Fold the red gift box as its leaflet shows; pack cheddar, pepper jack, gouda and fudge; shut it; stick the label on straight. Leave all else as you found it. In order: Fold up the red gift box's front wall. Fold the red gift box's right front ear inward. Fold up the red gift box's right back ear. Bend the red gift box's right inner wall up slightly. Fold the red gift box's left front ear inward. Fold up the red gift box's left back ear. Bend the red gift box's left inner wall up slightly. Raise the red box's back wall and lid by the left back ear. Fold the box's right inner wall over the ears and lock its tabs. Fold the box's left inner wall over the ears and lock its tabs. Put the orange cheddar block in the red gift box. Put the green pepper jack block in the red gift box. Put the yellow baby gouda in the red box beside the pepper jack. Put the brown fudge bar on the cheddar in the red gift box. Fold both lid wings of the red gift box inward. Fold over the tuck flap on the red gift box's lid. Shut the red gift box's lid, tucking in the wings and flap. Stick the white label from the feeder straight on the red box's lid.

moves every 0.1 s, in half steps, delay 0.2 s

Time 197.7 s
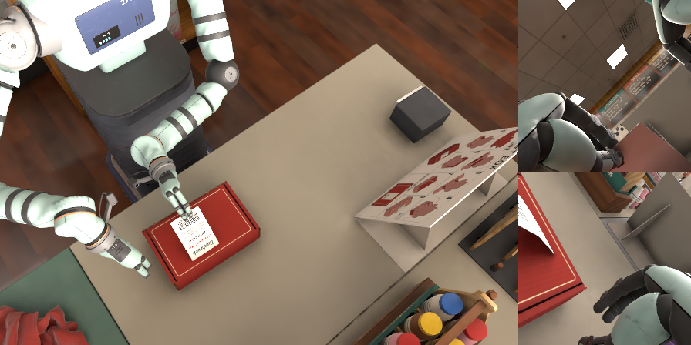C563 R441744316500600500581500441026t513520605i518559605m503558605e352710351 L464741343550550429472587541000t513466604i518458605m503457605e481735444

R587494549500516500500 L491522516
R580496546500514500500 L489524516e498502502
R563504541500512500500 L490524514e504496497
R545516534500508500500 L494524511e500498498
R521528525500504500500 L496522509e498500500
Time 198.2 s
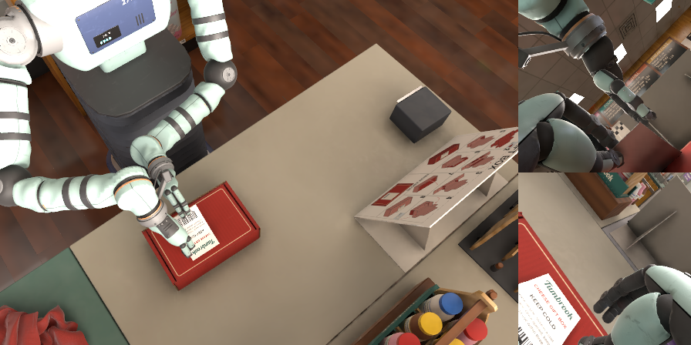C563 R464744328499600501571502429026t513520605i518559605m503558605e375714350 L461747347550550429471587541000t513466604i518458605m503457605e480737446

R503532516 L495520507e498498498
R496528511 L497514505e499496496
R495520507 L499508504e501496496
R499520504
R501522504 L500500502
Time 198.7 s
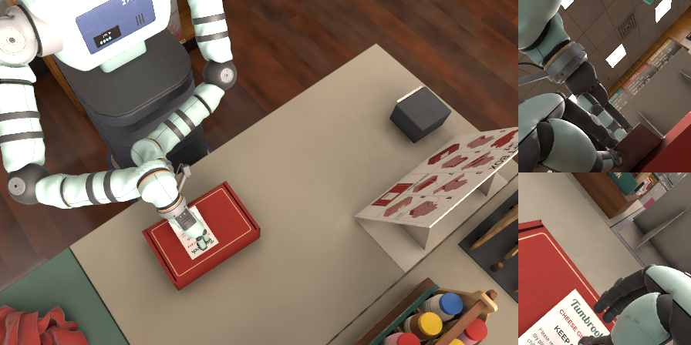C563 R470751334499600501568502427026t513520605i518559605m503558605e381718353 L460754348550550429472587541000t513466604i518458605m503457605e479737445

R501518504
R499514504
R498510502
R498512502
R498514502495500497500m500501500
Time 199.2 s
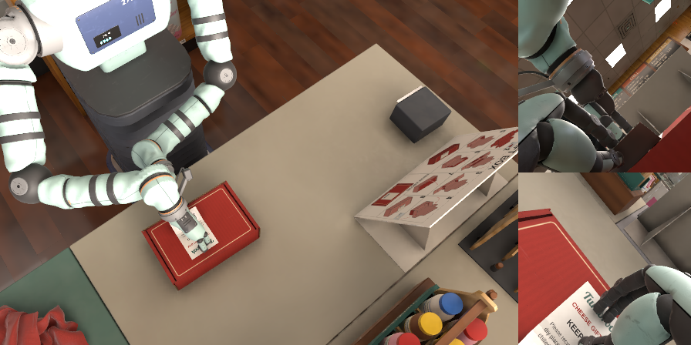C563 R470757334499600501568502427026t513520605i518559605m503558605e380720354 L460755348550550429471587541000t513467604i518458605m503457605e479737445

R497514505493500493500
R496514503495500497500
Rt500499500
Rt500498500
hold
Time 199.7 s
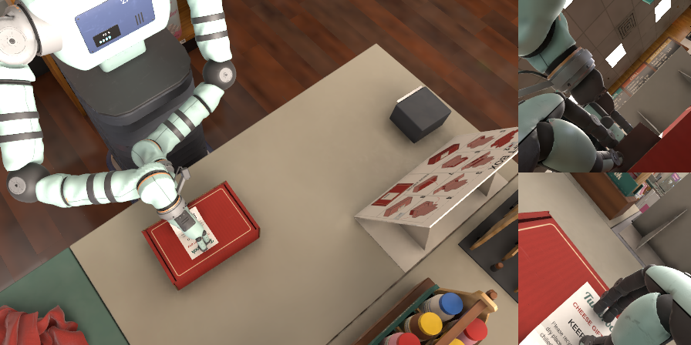C563 R470757335503600497568496427025t513521604i518559605m503559605e378722355 L460755349550550429471587541000t513467604i518458605m503457605e479737445

R498514502 Lt500493498i499505498m500502500
R498516502 L500494502t500498499i500502499m500501500
R498518502t500498501 L500492502t500501500i500499500m500499500
Rt500501500i500498500m500499500 L500492502t500501500i500498500
Rt501507499i500495499m500498499 L498492502t500501500i500497500m500497500
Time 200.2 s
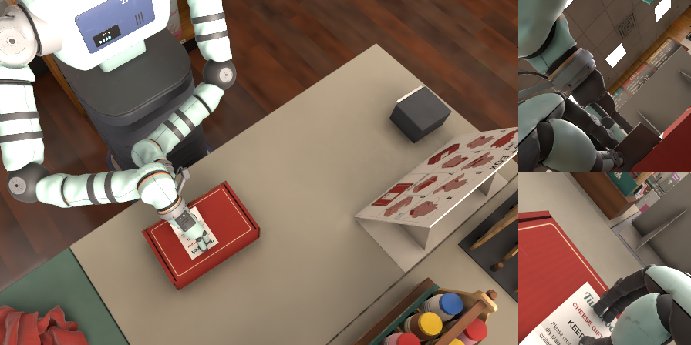C563 R470757335503600497568496427026t513520604i518558605m503559605e378722355 L460755349550550429471587541000t513468605i518458605m503457605e479737445

Rt501511498i500492498m500496499 L498492502t500501499i500497500m500496500
Rt501512498 Lt500504499i500493500m500493500
R498518500 L499494504t500505499i500492500m500493500
Rt500497501i500507501m500503501 L497494507t500504499
Rt501496502i500508502 L496496509i500496501
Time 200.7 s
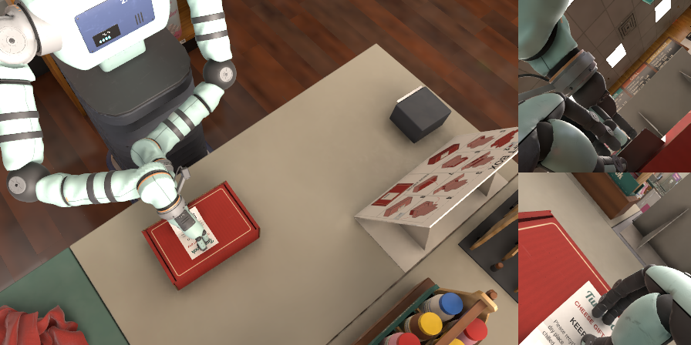C563 R470757335503600498568497427018t512523603i518551603m503556604e378722355 L460754349550550429472587541009t513474605i518453605m503452605e479737445

Rt500495502 L492496512
L488496514t499498499m500499500
Rt501496502i500503501m500502501 L485494519
Ri500503501 L484492523t499497499
L486494521t499497500
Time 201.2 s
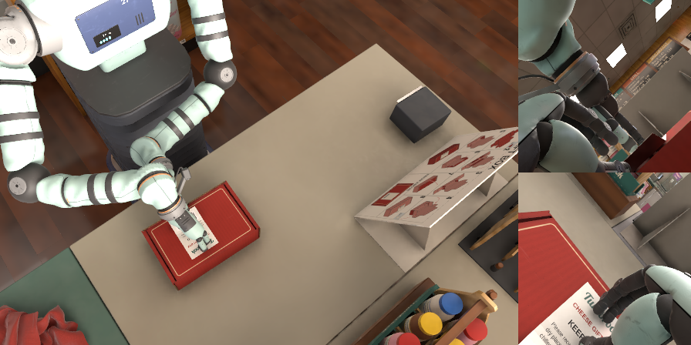C563 R470757335503600498568497427026t513520604i518557605m503558605e379722355 L459754350550550429472587541018t513478605i518447606m503448605e479738446

Rt500498501i500502500 Lt500497500
L500500500
Rm500499500 Lt500499500
Rt500497500i500499500
hold
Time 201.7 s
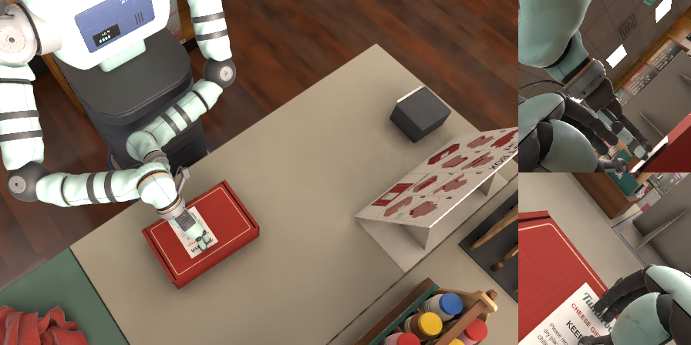C563 R470757335503600498568497427027t513520605i518560605m503559605e379722355 L456753354550550429471587541014t513474604i518447606m503447605e479739448

hold
R498520500i500499500 L502500498
Ri500499500 L501500496
hold
Rm500501500
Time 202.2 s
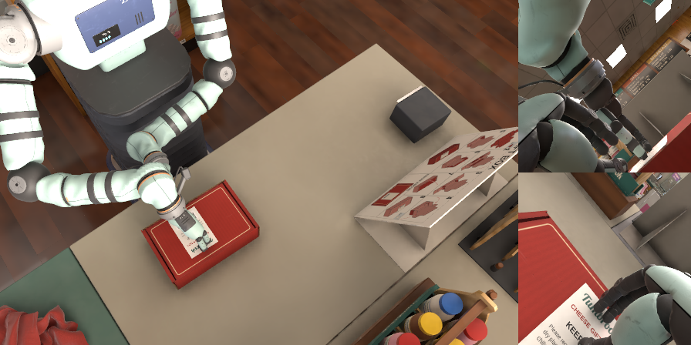C563 R470757335503600498568496427027t513519604i518559605m503558605e379722355 L456753353550550429471587541014t513474604i518447606m503447605e479739448

Rt500499501i500499500
hold
R498516500 L501496514t500506500i500494499m500494500
R498510500 L503490540t500510500i500490499m500489500
R498500500i500498500 L516482554i500490500e539512535
R498490502t499499501 L530474553e549506535
R494476509i500499500 L541470547500500500500e554500537
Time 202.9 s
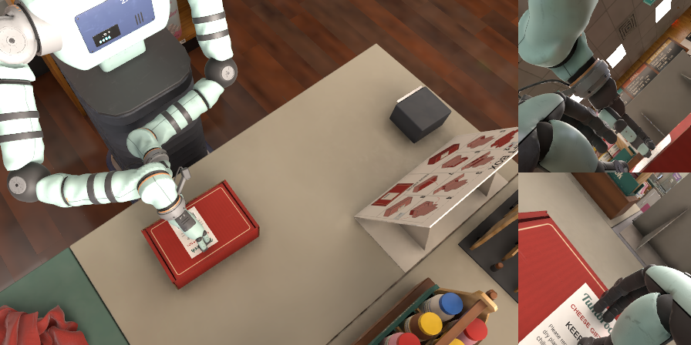C563 R470757335503600498568497427028t513519605i518559605m503559605e379722355 L457753357549550429471587541023t512478604i518443605m503443605e481741451

R486462521498500498500t499501500i500501500 L549470544e556496536
R480466532498500498500t500502499 L554468541e556490536
R475480539 L560470536e555486534
R478500535 L561472531e555482534
R488522521500498500500 L562472529e553480535
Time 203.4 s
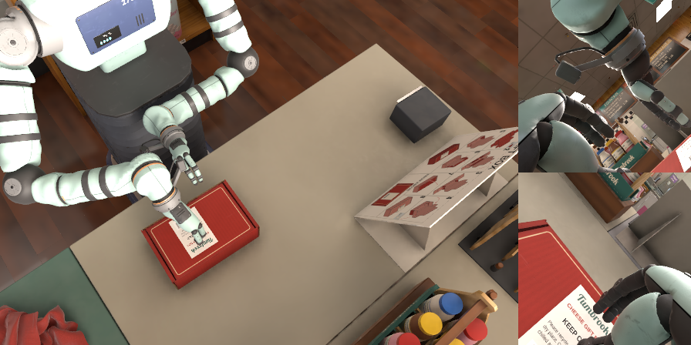C563 R467751338503600497568495427027t512519605i518558605m503559605e376721354 L468745370549550429471586541035t512484604i518437605m503436605e496741461

R494532511 L562472527e551478533
R497528507 L558474526e549476534
R498520502 L547478524e538478527
R500512502 L534484518
R498508502 L518490511
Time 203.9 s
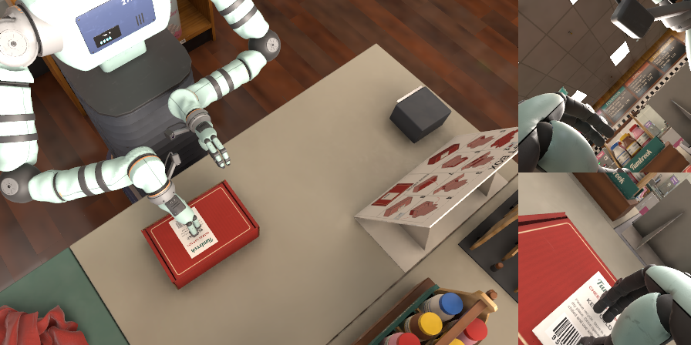C563 R464757343504600496568495427026t513520605i518559605m503559605e372724356 L485738377549550429471586541035t512484604i518437605m503436605e511735471

L507496503
hold
Rt501498501
hold
R498496498t501492501i500506500m500506500
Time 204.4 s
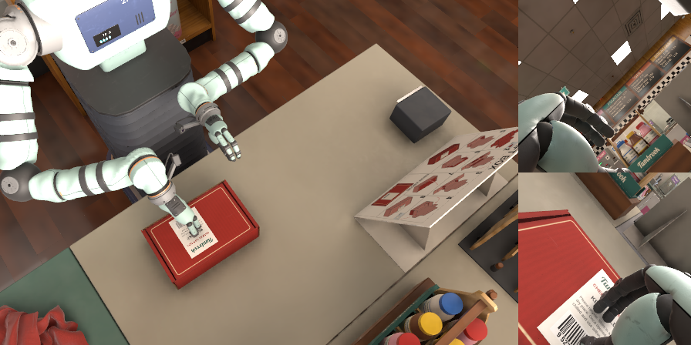C563 R464757344504600497569495427026t512521604i518559605m503559605e372724356 L490736380549550429471587541035t512484604i518437605m503436605e515732474

R495476497t502484500i500512500m500511500
R483458487498496500500t501477499i500516500m500516500
R463456474500490500500t500486499i500513500
R444462462500486500500t499494500
R429468448500484502500m500503500
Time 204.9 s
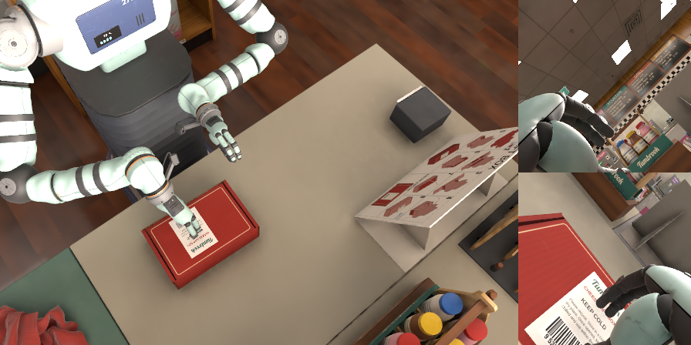C563 R462753342503600496569495428049t514508605i518569606m503569605e371722355 L490736379549550429471587541035t512484604i518437605m503436605e514733474

R422472441503482504500
R421474439503480504500t500501500
R421474439502480502500
R422474441502480502500
R424474443501480504500
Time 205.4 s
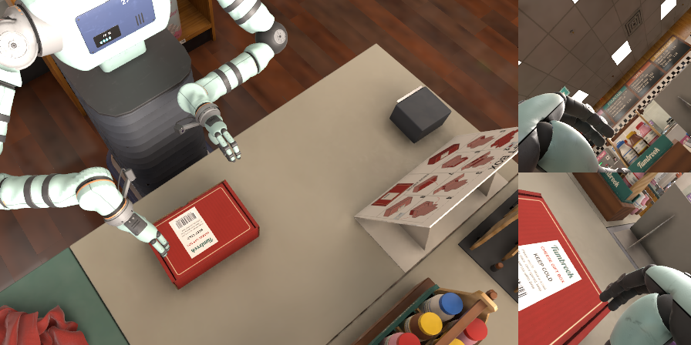C563 R443745327502600498580497440062t513502605i518576606m503576605e350710351 L490736379549550429471587541035t512484604i518437605m503436605e514732474

R426476445501482504500
R439480455500486502500
R458486469500490502500
R477490484500494502500
R491494496
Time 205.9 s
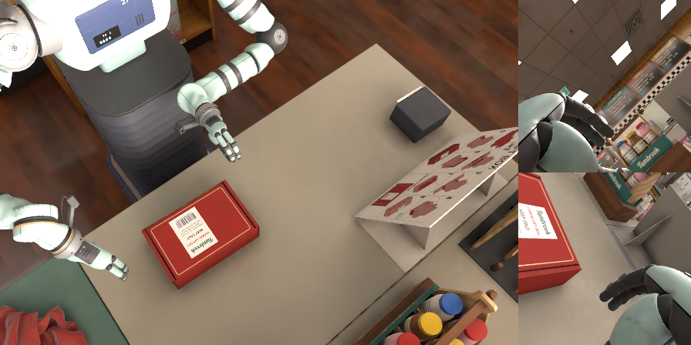C563 R423739312501600500589499455062t513502605i518576606m503576605e336699353 L490736379549550429471587541035t512484604i518437605m503436605e514732474

hold
R500496502500500500500
hold
hold
hold
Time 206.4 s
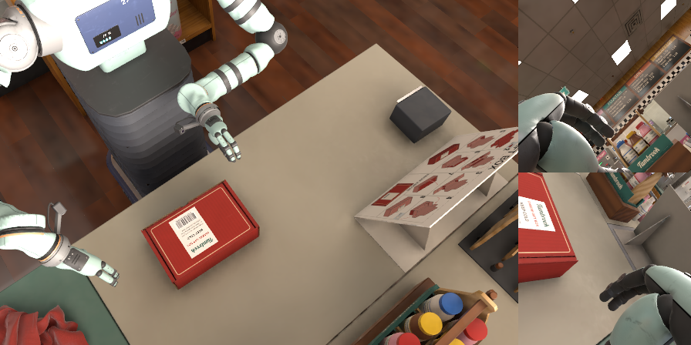C563 R420738309500600500591500458062t513502605i518576606m503576605e335698353 L490736379549550429471587541035t512484604i518437605m503436605e514732474

hold
hold
hold
hold
hold
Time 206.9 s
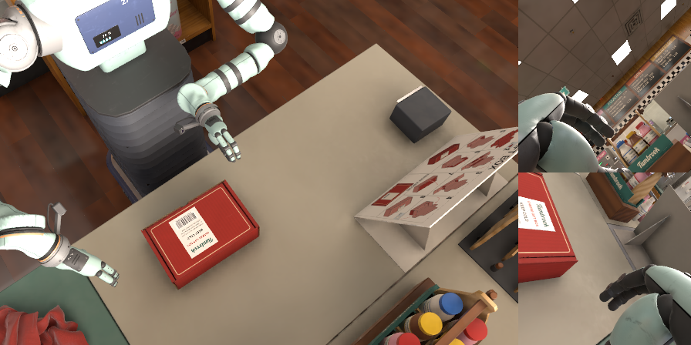C563 R420738309500600500591500458062t513502605i518576606m503576605e335698353 L490736379549550429471587541035t512484604i518437605m503436605e514732474

hold
hold
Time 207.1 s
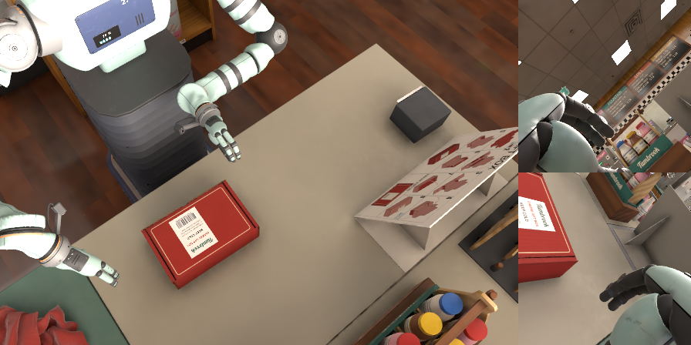C563 R420738309500600500591500458062t513502605i518576606m503576605e335698353 L490736379549550429471587541035t512484604i518437605m503436605e514732474

hold
hold
R501496504
done
